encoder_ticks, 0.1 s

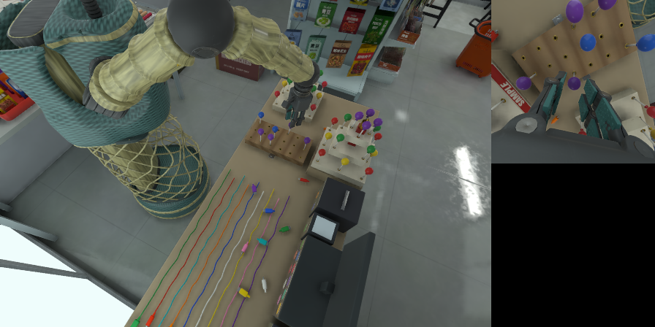R joints 137 24 25 106 -47 -49 26, 734 -201 954, 0 0 -100, -23 97 0, 34. Torso joints 603. Base. Camera 456 -845 1704, 6 51 -86, 100 -9 2
3609,2321,2329,3249,1508,1491,2342,34,603,0,0,2048

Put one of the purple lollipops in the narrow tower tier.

3594,2316,2326,3245,1509,1497,2341,34,602,0,0,2048
